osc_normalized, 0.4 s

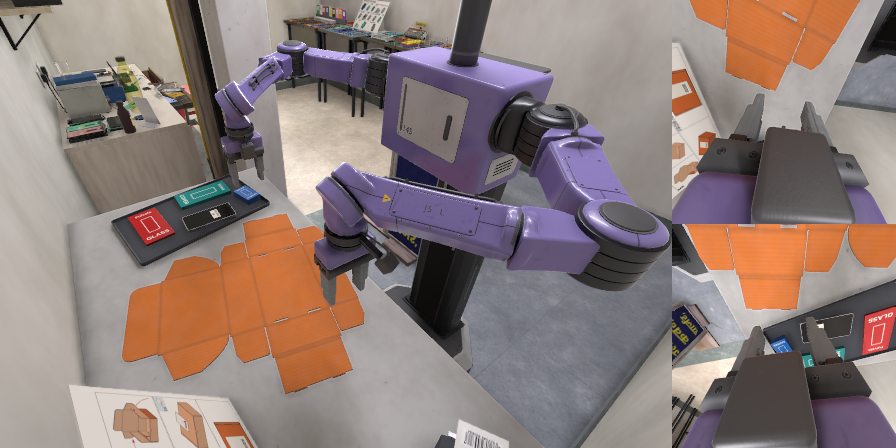R 494 -280 980, 1 0 -100, 100 -1 1, 61. L 491 193 982, 1 0 -100, -100 0 -1, 54. Base. Camera 724 529 1465, -42 -66 -63, -84 54 0

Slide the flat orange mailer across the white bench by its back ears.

[0.280, 0.073, -0.385, -0.002, -0.123, -0.214, 1.00, 0.466, -0.119, -0.277, -0.014, -0.096, -0.154, 1.00, 0.000, 0.000, 0.000]
